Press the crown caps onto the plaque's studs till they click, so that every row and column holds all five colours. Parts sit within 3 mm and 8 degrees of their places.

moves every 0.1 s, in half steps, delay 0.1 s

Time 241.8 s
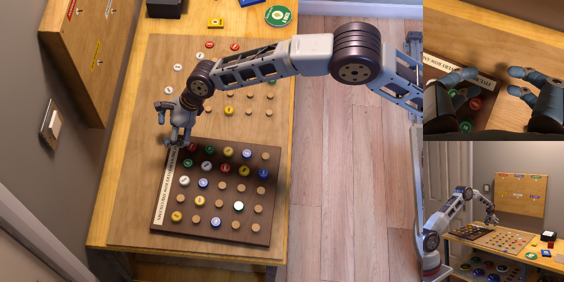C560 R451822441451587488477500597045t518469631i518531631m482531631r482469630e567731432

R478502613
R479502611
R479510611
R481516603
R485522585
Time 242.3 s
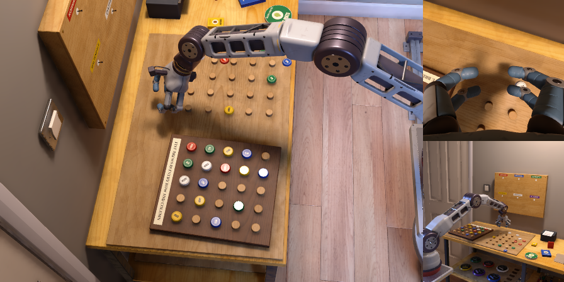C560 R445822470451587488477500597045t518469631i518531631m482531631r482469630e562745447

R488524561
R491524535
R497524518
R498518506
R499514502
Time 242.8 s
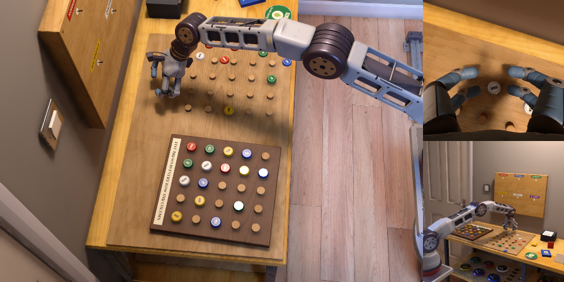C560 R442828484451587488477500597045t518469631i518531631m482531631r482469630e559758456

hold
hold
hold
R502516499t500505500i500497500m500497500r500503500
R503530497t500508500i500493500m500493500r500506500
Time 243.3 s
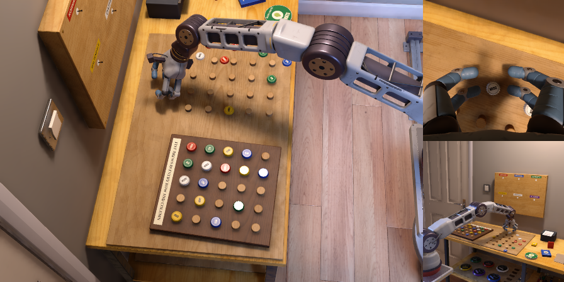C560 R442830484451587489477500597045t518469631i518531631m482531631r482469630e559759456

R503530497t500511500i500490500m500490500r500510500
R502518499t500510500i500489500m500489500r500511500
R500510500t500508500i500493500m500489500r500511500
Rt500505500i500495500m500495500r500505500
R500504500t500498500i500499500m500499500r500501500
